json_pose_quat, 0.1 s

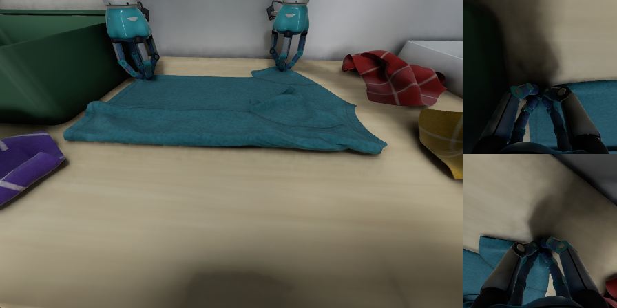R 638 -226 814, 0 0 -100, -46 -89 0, 6, tips 0 -7 124, 12 0 124, 0 12 124, -13 0 124. L 622 142 814, 0 0 -100, 55 -84 0, 10, tips 0 10 124, 11 0 124, 0 -14 123, -14 0 123. Base. Head -8 45. Camera 157 -11 966, 70 -10 -71, -14 -99 0
{"right": {"position": [0.638, -0.226, 0.814], "rotation": [0.001, 0.971, -0.239, -0.002], "gripper": 0.006, "thumb": [0.000, -0.007, 0.124], "index": [0.012, 0.000, 0.124], "middle": [0.000, 0.012, 0.124], "ring": [-0.013, 0.000, 0.124]}, "left": {"position": [0.622, 0.142, 0.814], "rotation": [0.001, -0.958, -0.286, 0.001], "gripper": 0.010, "thumb": [0.000, 0.010, 0.124], "index": [0.011, 0.000, 0.124], "middle": [0.000, -0.014, 0.123], "ring": [-0.014, 0.000, 0.123]}, "base": [0.000, 0.000, 0.000], "head": [-0.141, 0.786]}

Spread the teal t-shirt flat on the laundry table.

{"right": {"position": [0.639, -0.227, 0.810], "rotation": [0.002, 0.971, -0.240, -0.001], "gripper": 0.000, "thumb": [0.000, -0.002, 0.123], "index": [0.004, 0.000, 0.123], "middle": [0.000, 0.005, 0.123], "ring": [-0.012, 0.000, 0.123]}, "left": {"position": [0.623, 0.142, 0.810], "gripper": 0.000, "thumb": [0.000, 0.004, 0.123], "index": [0.005, 0.000, 0.123], "middle": [0.000, -0.010, 0.123], "ring": [-0.009, 0.000, 0.123]}}
